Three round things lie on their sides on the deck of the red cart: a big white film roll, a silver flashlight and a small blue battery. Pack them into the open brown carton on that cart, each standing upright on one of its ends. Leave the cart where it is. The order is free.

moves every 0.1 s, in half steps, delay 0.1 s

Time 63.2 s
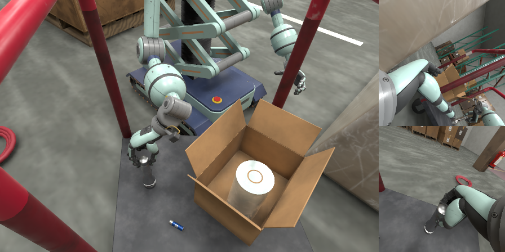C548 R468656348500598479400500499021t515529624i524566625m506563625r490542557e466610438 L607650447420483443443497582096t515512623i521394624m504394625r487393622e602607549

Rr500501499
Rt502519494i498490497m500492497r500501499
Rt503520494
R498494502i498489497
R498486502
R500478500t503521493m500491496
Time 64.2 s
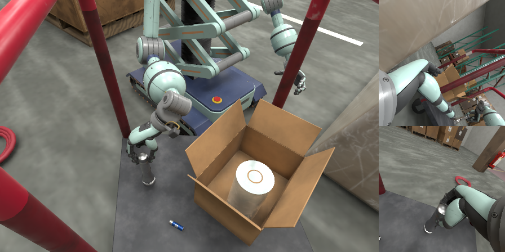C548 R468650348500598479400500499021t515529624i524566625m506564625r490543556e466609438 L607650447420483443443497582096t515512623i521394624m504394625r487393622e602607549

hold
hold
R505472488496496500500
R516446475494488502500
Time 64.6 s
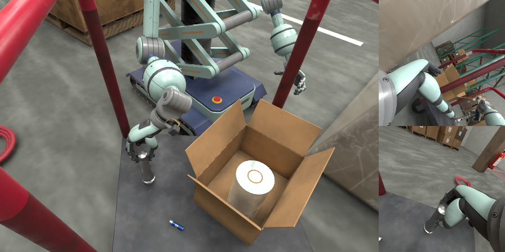C548 R468648348500598479400500499021t515529624i524566625m506564625r490543556e466609437 L607650447420483443443497582096t515512623i521394624m504394625r487393622e602607549

R533426454490480503500
R548418437490474507500
R554410431490472507500e522464435
R556406433492472508500e522460433
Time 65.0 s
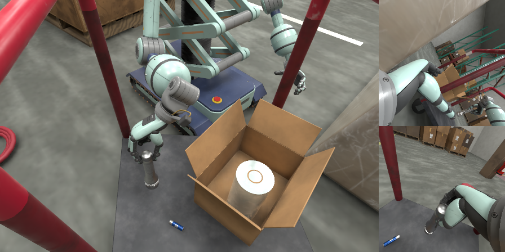C548 R475635338500596473401496486021t515529624i524566625m506564625r490543556e467606431 L607650447420483443443497582096t515512623i521394624m504394625r487393622e602607549

R558404435493470510500e526458435
R556404441493468510500e528456440
R555400443494466508500t501520493i499488496e525454445
R557400449494462508500
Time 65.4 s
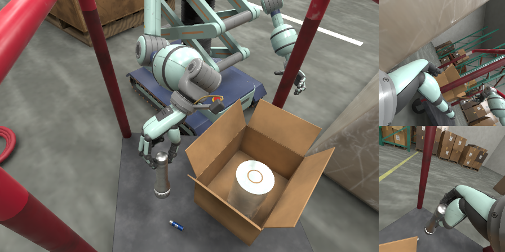C548 R488614323500595468407488464021t515529624i524566625m506564625r490543556e471598418 L608650447420483443443496582096t515512623i521394624m504394625r487393622e602607549

R563398456494454508500
R566402468496448506500
R571418486498446502500
R576436500500446500500
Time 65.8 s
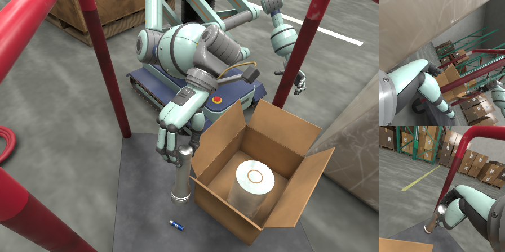C548 R504590313507594466429480433021t514529624i524566625m506563625r490543556e474588407 L607650447420483443443497582096t515512623i521394624m504394625r487393622e602607549

R581458515504446500500t504521494i498489497e511484487
R585476527506446498500
R588492535508444496500
R590502541510444495500
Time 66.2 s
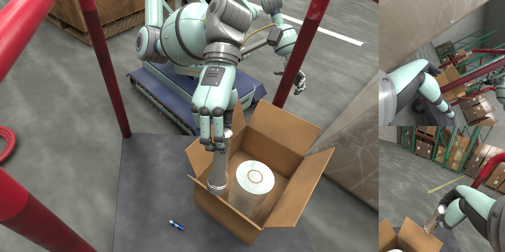C548 R523583317519595474462483409021t515529624i524566625m506563625r490543556e475586406 L607650447420483443443497582096t515512623i521394624m504394625r487393622e602607549

R587514545510446495500
R587522549510446497500
R587530551510446497500
R585538551510446497500
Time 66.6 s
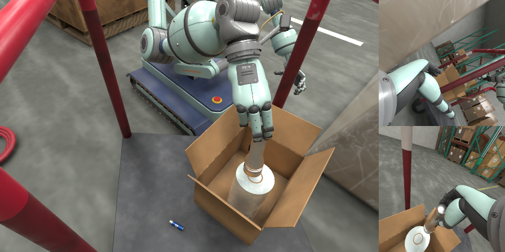C548 R540586326527596489496490401021t515529624i524566625m506563625r490543556e478587407 L607650447420483443443497582096t515512623i521394624m504394625r487393622e602607549

R579550553510444497500
R573558550508446498500
R565576546506446500500
R556592541504446502500
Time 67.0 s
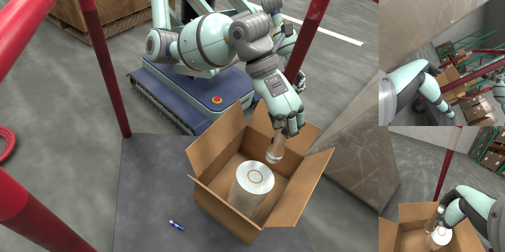C548 R558597337528596508537497407021t515529624i524566625m506563625r490543556e482589409 L607650447420483443443497582096t515512623i521394624m504394625r487393622e602607549

R542608535502448504500
R531616526498454506500
R519616519496462506500
R511610517498470504500
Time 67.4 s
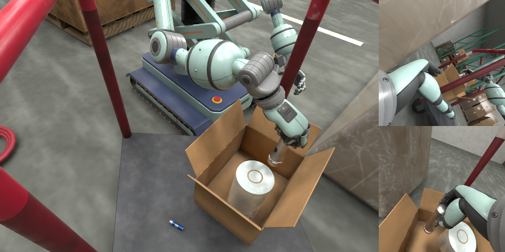C548 R568620345519596518570500428021t515529624i524566625m506564625r490543556e484591411 L607650447420483443443497582096t515512623i521394624m504394625r487393622e602607549

R503592510498482502500
R502572506498492500500
R500556504
R498542504
